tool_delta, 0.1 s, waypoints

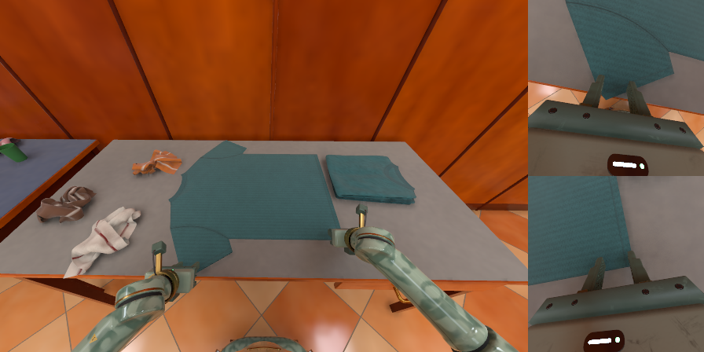R 258 574 293, 1 82 58, 100 0 -1, 41. L -233 576 185, 0 82 58, 100 0 0, 41. Base. Head 0 45. Camera 1373, 0 71 71, 100 0 0

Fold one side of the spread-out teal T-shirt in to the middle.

R498500506500499500500 L497500505501500501500 B500500500 E501500
